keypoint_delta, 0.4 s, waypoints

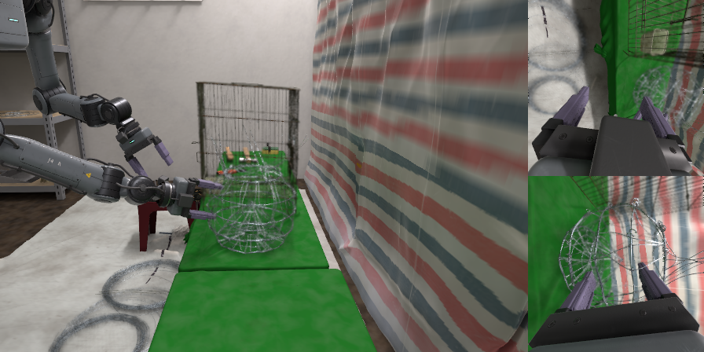R -140 365 984, 86 30 42, 26 -95 15, 76. L -343 310 1136, 50 87 2, 86 -49 -16, 94. Base. Camera 503, 0 28 96, 100 0 0

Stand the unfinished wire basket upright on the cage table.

R474496487 L500500500 B500500500
